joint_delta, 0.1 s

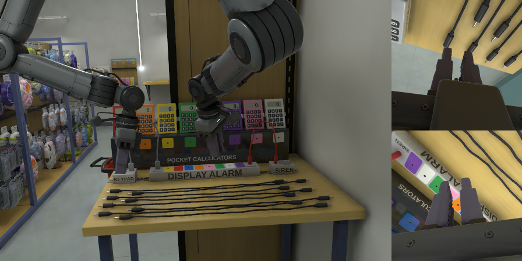R joints 14 30 -67 101 -22 -62 -13, 336 -56 914, 31 13 -94, -91 -23 -34, 16. L joints -31 14 -39 106 23 -85 -6, 101 107 877, -23 3 -97, -39 -92 7, 16. Torso joints 669. Base. Camera -306 -734 1185, 62 75 -22, 76 -65 -4

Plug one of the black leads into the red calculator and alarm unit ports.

R529487503471448460470500 L574501446433484445504500 B500500500
